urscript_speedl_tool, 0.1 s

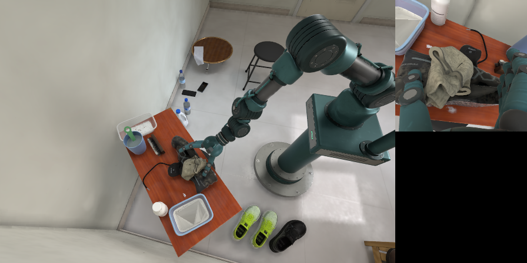R -22 758 288, -73 57 -38, -63 -35 69, 126, tips 0 -75 145, 35 74 146, 12 74 147, -12 74 147, -35 74 147. Camera 885, -1 87 50, 100 1 0

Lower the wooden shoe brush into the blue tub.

speedl(in_tool([0.043, -0.011, -0.093, 0.00, 0.00, 0.00]), a=5)
rq_move(1)
set_thumb([0.000, 0.000, 0.000])
set_index([0.000, 0.000, 0.000])
set_middle([0.000, 0.000, 0.000])
set_ring([0.000, 0.000, 0.000])
set_little([0.000, 0.000, 0.000])
